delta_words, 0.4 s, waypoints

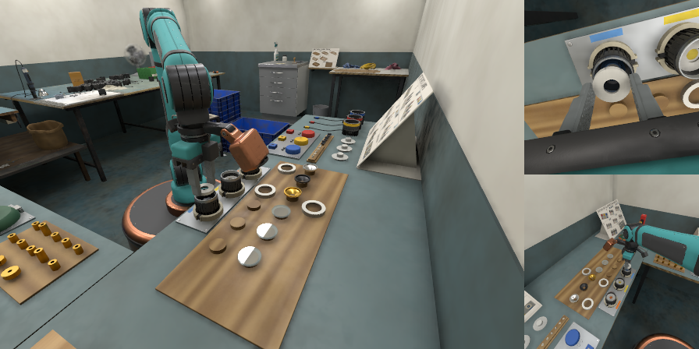R -146 306 496, 0 100 0, 45 0 89, 44. Camera 391, -1 49 87, 100 2 0

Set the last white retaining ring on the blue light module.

R down 7 away 3 close 9
